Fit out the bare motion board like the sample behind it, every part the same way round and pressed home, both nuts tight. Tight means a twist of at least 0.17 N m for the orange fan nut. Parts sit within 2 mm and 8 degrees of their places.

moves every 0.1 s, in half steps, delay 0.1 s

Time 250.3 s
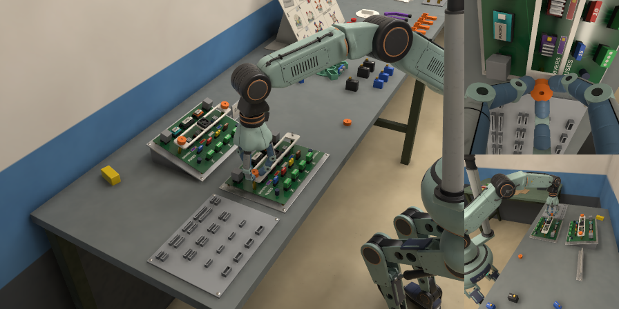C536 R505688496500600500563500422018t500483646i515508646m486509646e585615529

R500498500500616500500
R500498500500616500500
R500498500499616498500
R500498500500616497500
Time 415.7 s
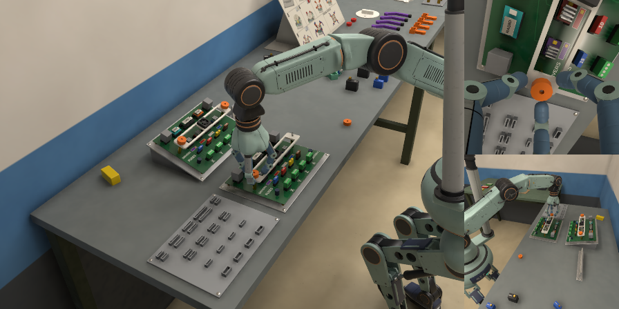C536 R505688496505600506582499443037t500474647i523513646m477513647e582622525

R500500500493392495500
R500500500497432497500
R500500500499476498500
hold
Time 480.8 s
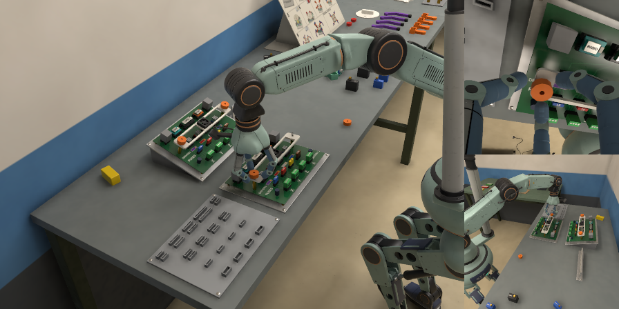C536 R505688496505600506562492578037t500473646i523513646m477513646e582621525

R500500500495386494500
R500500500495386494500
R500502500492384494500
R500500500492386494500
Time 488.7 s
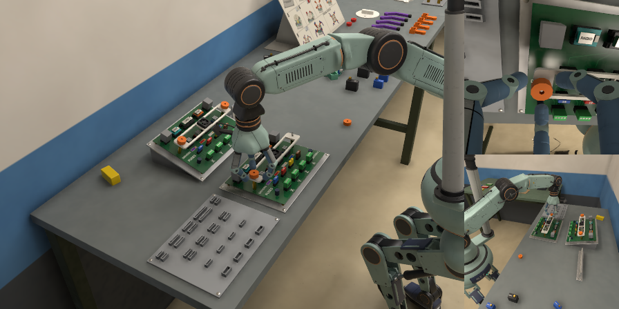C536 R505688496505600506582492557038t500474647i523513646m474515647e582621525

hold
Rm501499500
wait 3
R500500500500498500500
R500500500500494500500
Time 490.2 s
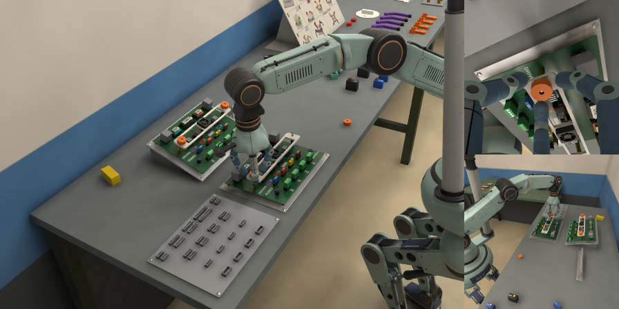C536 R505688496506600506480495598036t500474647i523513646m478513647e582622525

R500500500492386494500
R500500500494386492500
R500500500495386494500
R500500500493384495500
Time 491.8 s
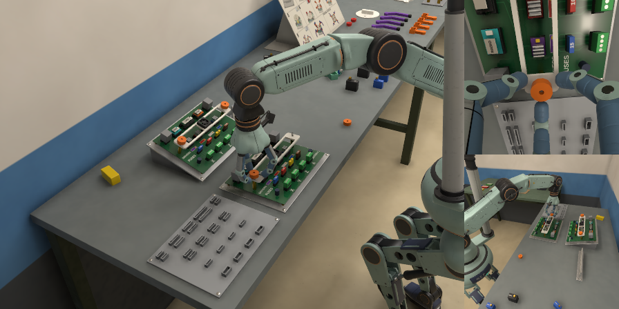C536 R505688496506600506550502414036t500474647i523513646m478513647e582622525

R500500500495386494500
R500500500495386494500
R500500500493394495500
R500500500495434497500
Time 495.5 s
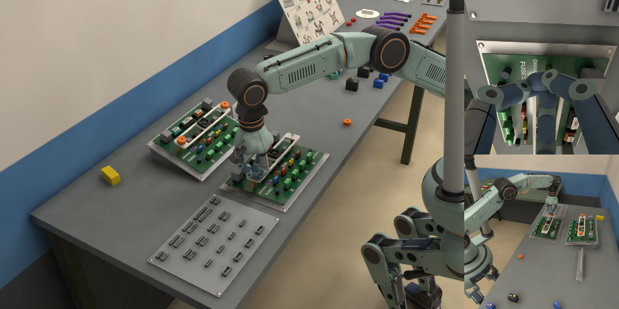C536 R507688496507600506450498586009t500491645i509486639m512501634e583621525

R485502510509614508500
R487502513508614506500
R487502516506614508500
R488502517508606506500
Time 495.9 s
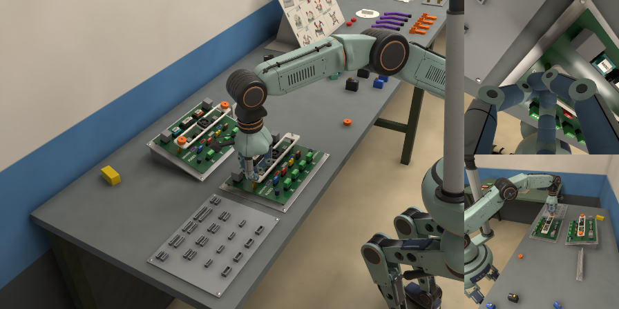C536 R506688494506600506543492590008t500493644i510486639m512501634e582622524

R493502519507568505500
hold
R495500525
R495500525502502499500
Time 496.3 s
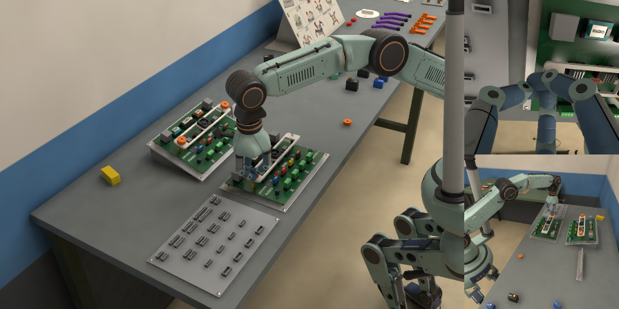C536 R505688493505600505581493558007t500494643i510486639m512501634e582622524

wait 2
Ri475503486m505491493
Rt500511491i481506491m498495499
Rt500495499i497515502m481505509
Rt500482503i511523507m468513512
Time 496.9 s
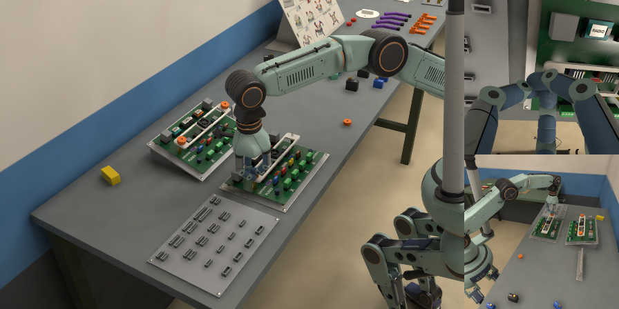C536 R505688493506600505581493558007t500494644i510486639m512501634e582622524

Rt500480503i514525508m466514512
Rt500484502i514524508m467515510
Rt500494501i512517505m471516509
Rt500499500i503507501m472516509
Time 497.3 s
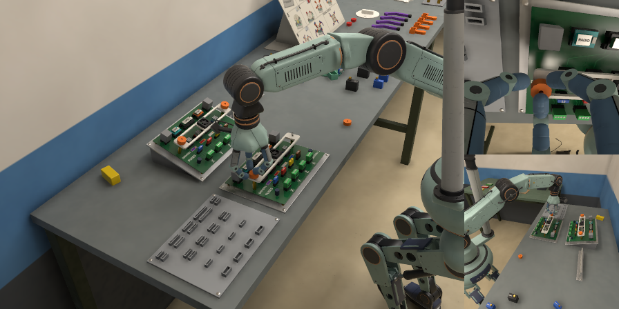C536 R504687497505600505582493557018t500477646i519504645m492503639e582622526

Ri499502500m472516509
Rt500501500m476514508
Rm504499501
Rm513493498
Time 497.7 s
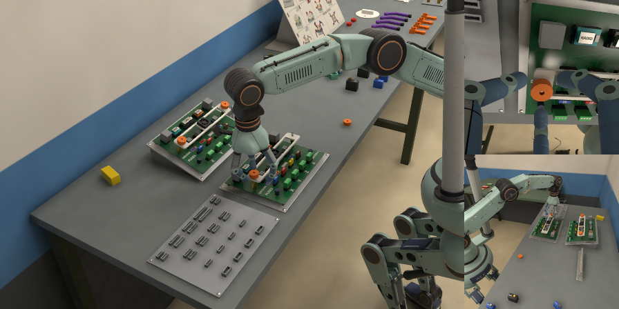C536 R505688496506600506582492557048t500473646i524514647m463521649e582622525

Rm514492498
Rm508495498
Rm504498499
hold
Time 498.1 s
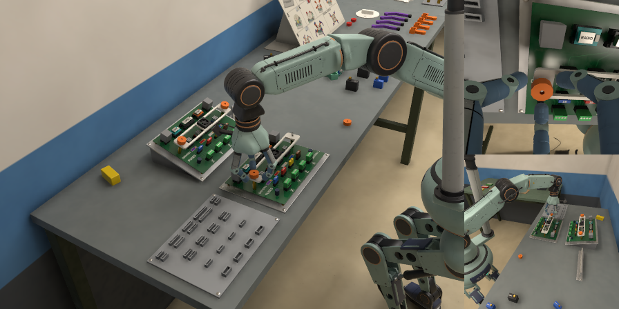C536 R505688496506600506582492557038t500474647i523513647m475514647e582622525

hold
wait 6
R500500500500498500500
R500500500500494500500
R500500500500484500500
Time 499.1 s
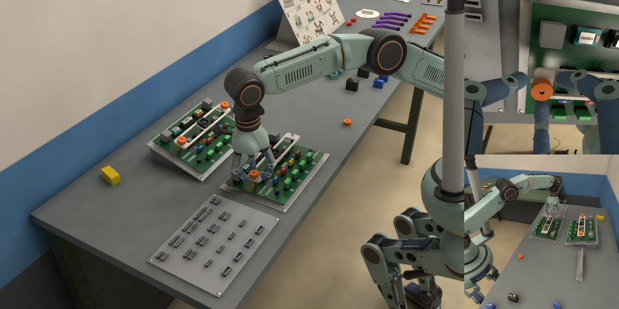C536 R505688496506600506581492558037t500474647i523513647m477513647e582622525

R500500500496448498500
R500500500493408495500
R500500500495390494500
R500500500495386494500
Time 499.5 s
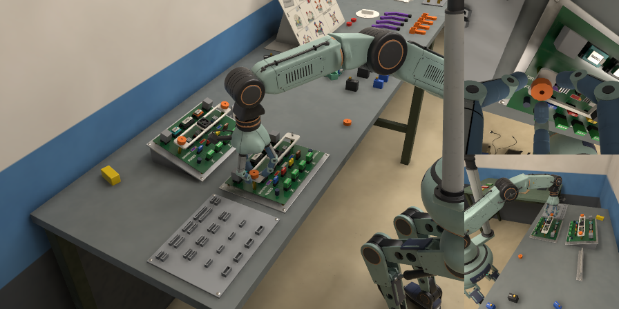C536 R505688496505600506544492590037t500474647i523513647m477513647e582621525

R500500500492386494500
R498500501492386494500
R498500501493386495500
R500500500495388494500
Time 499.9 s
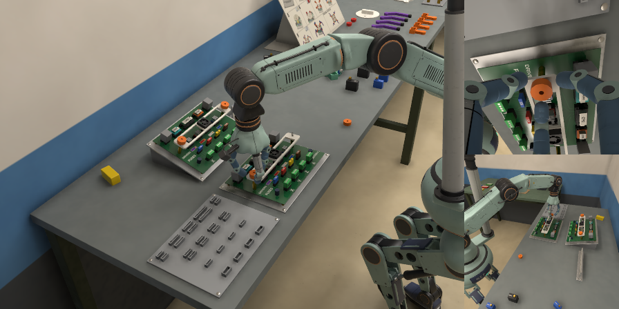C536 R505688496505600506460497591037t500474647i523513647m477513647e582622525

R502500499495386494500
R500502500492384494500
R500500500492386494500
R500500500495386494500
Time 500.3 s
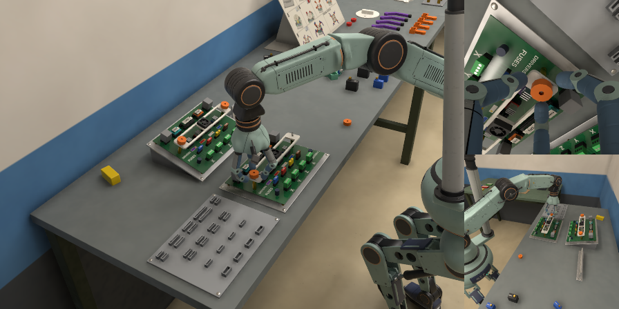C536 R505688496505600506404503529037t500474647i523513647m477513647e582621525

R500500500495384494500
R500500500494386492500
R500500500492386494500
R500500500493386495500
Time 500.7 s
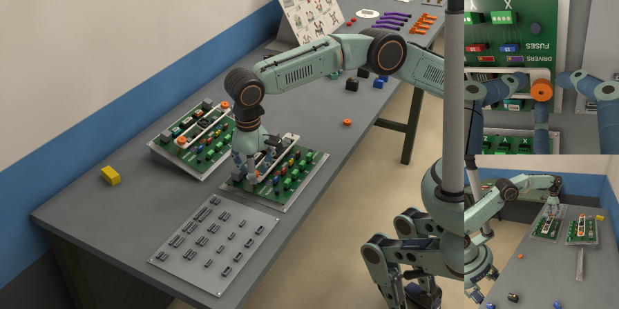C536 R505688496506600506411508455037t500474647i523513647m477513647e582622525

R500498500493386495500
R500500500495386494500
R500502500495386494500
R500500500495386494500
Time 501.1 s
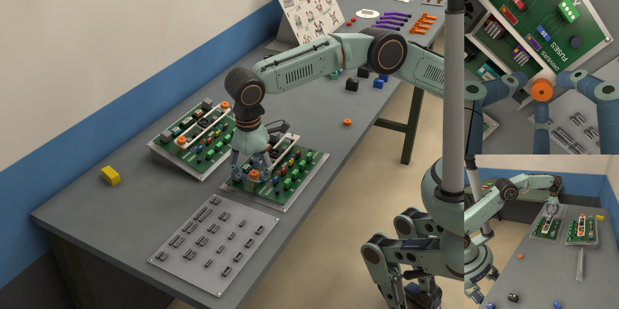C536 R505688496505600506487507401037t500474647i523513647m477513647e582621525

R500498500494386492500
R500500500492386494500
R500500500493384495500
R500500500493384495500
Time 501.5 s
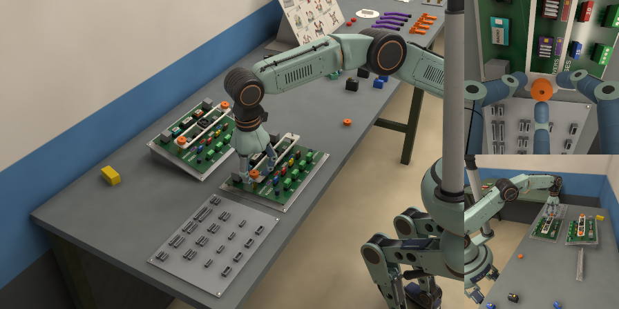C536 R505688496506600506567500426037t500474647i523513647m477513647e582622525

R500500500495386494500
R500500500495396494500
R500500500495434497500
R500500500
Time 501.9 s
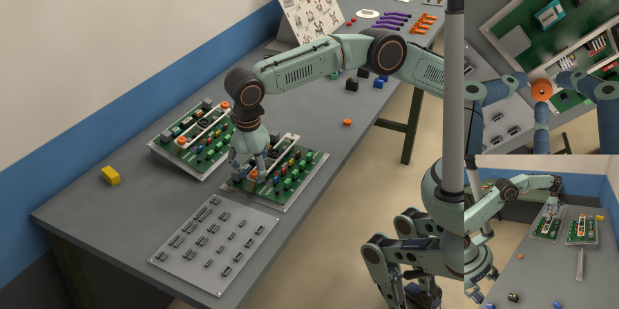C536 R505688496506600506600495496037t500474647i523513647m477513647e582622525

R500500500500496500500
hold
Rt500505500i496498500m504498500
R500498500500502500500
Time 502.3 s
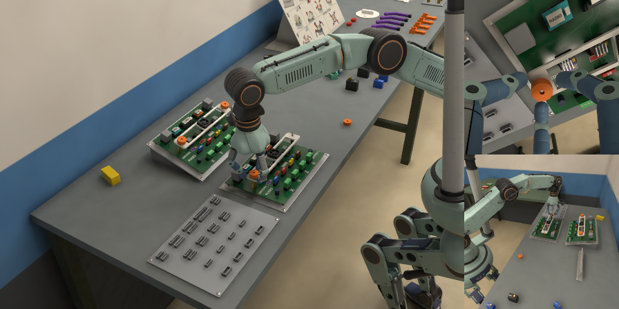C536 R505688496506600506600494501037t500474647i523513647m477513647e582622525

Rt500505500i496498500m504498500
R500500500500504500500t500505500i496497500m504497500
R500500500500506500500t500505500i496497500m504497500
R500500500501510502500t500505500i496497500m504497500
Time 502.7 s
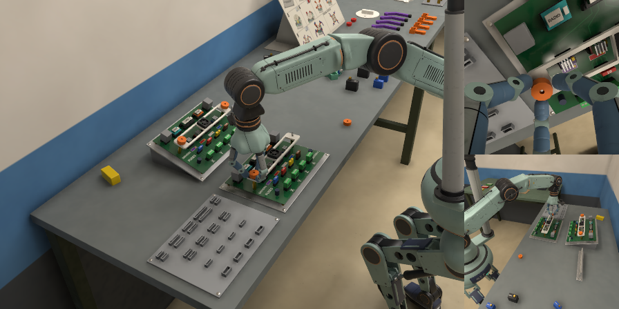C536 R505688496506600506600494499025t500480647i518510647m482510647e582622525

R500500500501520502500t500500499i495498500m505498500
R500500500503556503500t500505497i494497497m506497497
R500500500505594503500t500516492i481490489m518490489
R500500500507610505500t500525487i471485479m527482479
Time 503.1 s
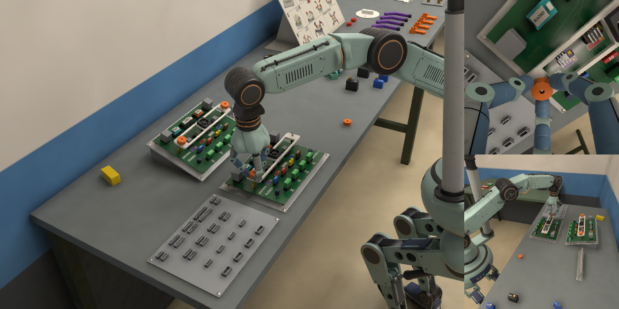C536 R505688496505600506597496477021t500481647i517508647m485510647e582621525

R500500500508612506500t500527485i467486476m528478476
R501498502508614506500t500525485i466489476m525476478
R503498500505616506500i464493477m520473480
R502496499505616506500i465498479m518469479
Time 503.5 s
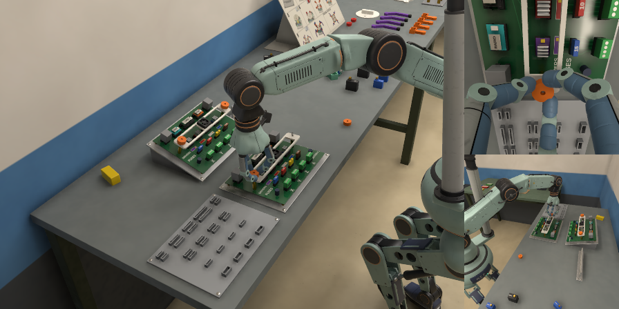C536 R504689497505600506538504408017t500485646i517498644m494517644e582622525

R500496497507614505500i466502481m515466479
R496496495506614508500t501524485i470507484m512463479
R496494495506614508500t500523486i474499483m515473482
R492492496506614508500i478502486m512474485
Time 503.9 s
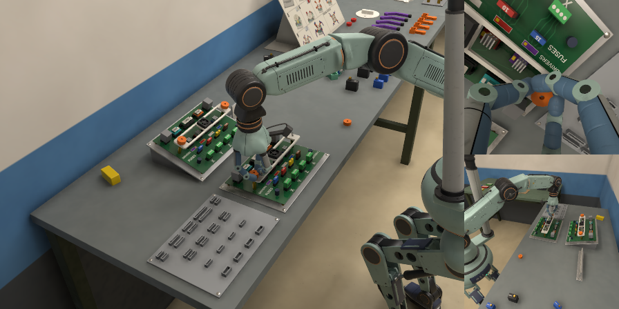C536 R506689497506600507455509411014t500486645i508490639m504518640e582621525

R492492496505614506500
R492490496505614509500t500524487i477503487m506474489
R490492498505614509500m499483496
R490492498505616509500
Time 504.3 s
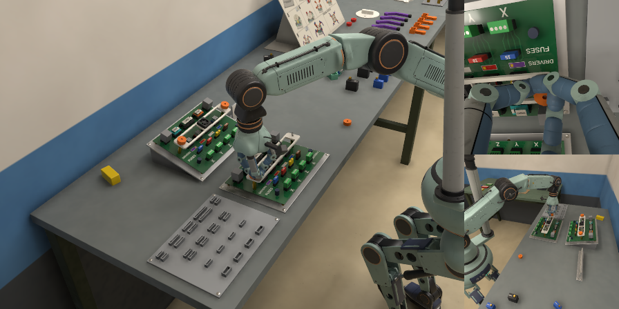C536 R506689496506600507403508476012t500488644i508489639m515507632e582621525

R488496502506614508500t500524485i476501485m501486495
R487498500506612508500t500525485i475501484m504486494
R486500499505616509500t500525485i474500483m506487493
R486500501505616509500t500526485i472500483m506487493
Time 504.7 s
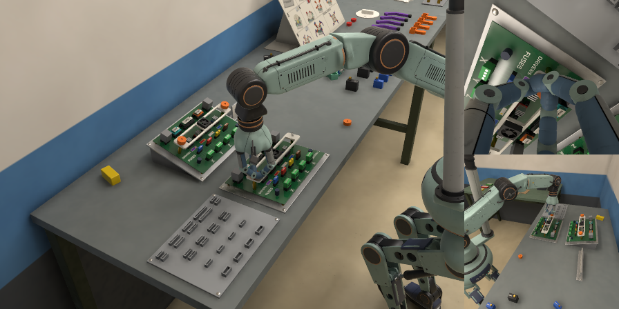C536 R506688496506600506418501557007t500490645i508489640m511503634e582621525

R487502506506614508500m507487492
R484502506506614508500
R482502507508616509500t500523484
R483504511508614506500
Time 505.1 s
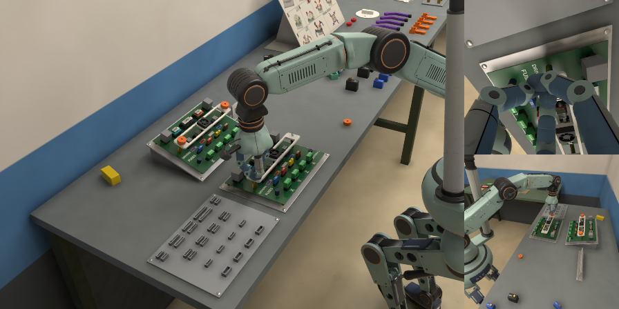C536 R506688494506600505490495599006t500493645i508487640m511501635e583621525

R486502514508614506500
R486502517508614506500
R487502519508608506500
R492502522507568505500
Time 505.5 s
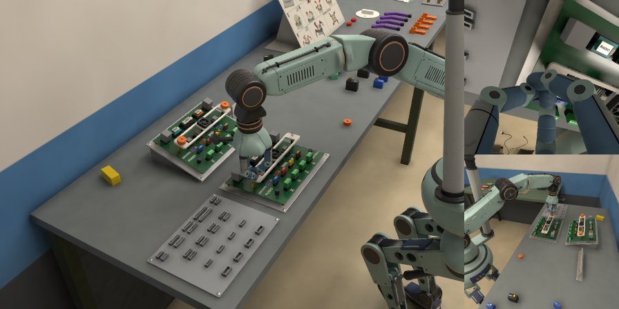C536 R506688493506600505568492573006t500495644i509486640m512501634e582622524

Rt500519486
R493500526503506500500
Rt500518487
hold
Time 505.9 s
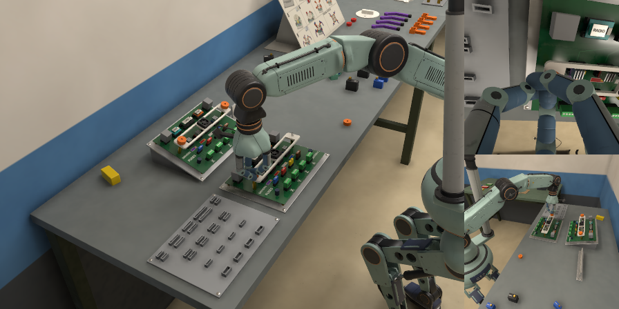C536 R505688493505600505582493557006t500497644i509485640m512501634e582622524

Rt500517488i472502482m506491492
Rt500510492i479505489m498495499
Rt500494500i496515500m481505509
Rt500480503i511524505m468513512
R495500528503500500500t500477503i514525506m467513513
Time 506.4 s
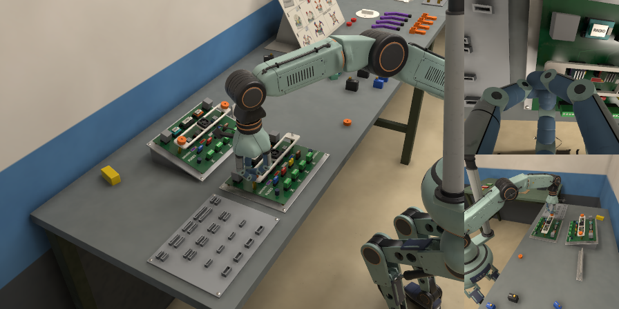C536 R505688493505600505582493557006t500494644i511486640m509501634e582622524

Rt500478503i514526507m466515512
Rt500493500i513521506m471516509
Rt500500499i504509502m472518509
Rt500503499i499502500m472518508
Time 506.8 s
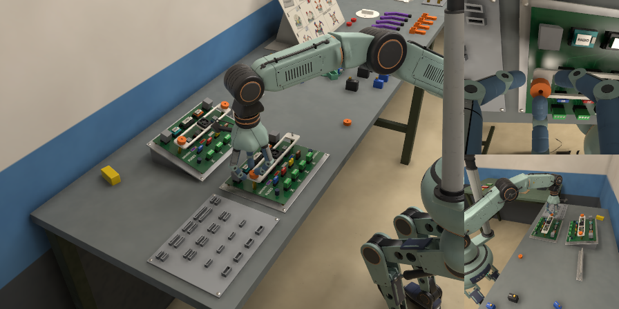C536 R504687497505600505582493557031t500472647i525513647m487506641e582621526

Rt500501500m472518508
Rm492506503
Rm510495499
Rm515491498
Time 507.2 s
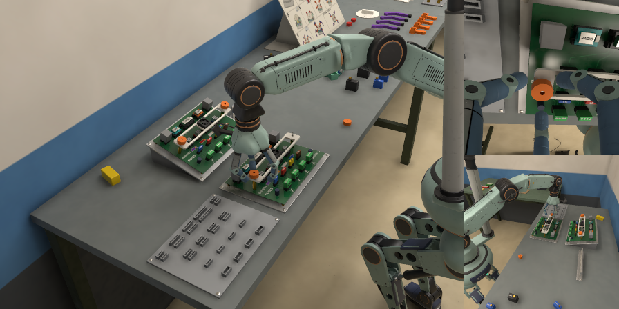C536 R505688496505600506582492557048t500474646i523514647m463521649e582622525

Rm512493498
hold
hold
hold
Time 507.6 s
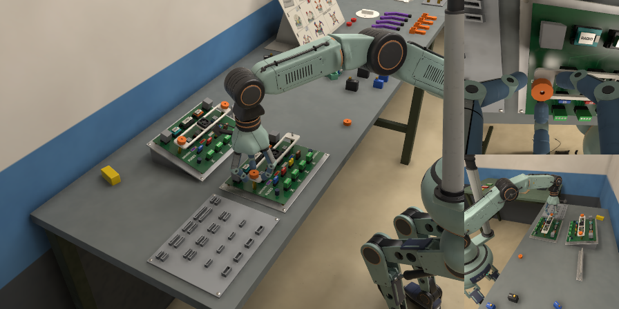C536 R505688496505600506582492557037t500474646i523513647m477513647e582622525

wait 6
R500500500500498500500
R500500500500494500500
R500500500499484498500
R500500500497448497500
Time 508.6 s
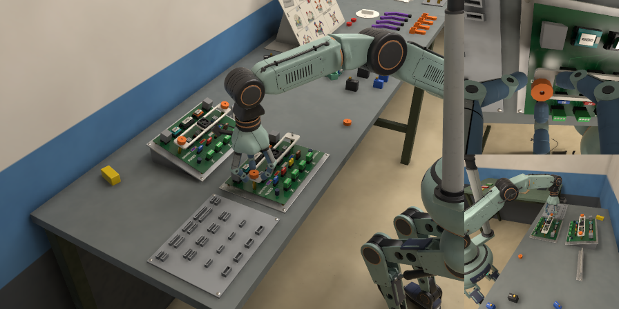C536 R505688496505600506579492560037t500474646i523513647m477513647e582622525

R500500500496408495500
R500500500493390495500
R500500500492386494500
R500500500494384492500
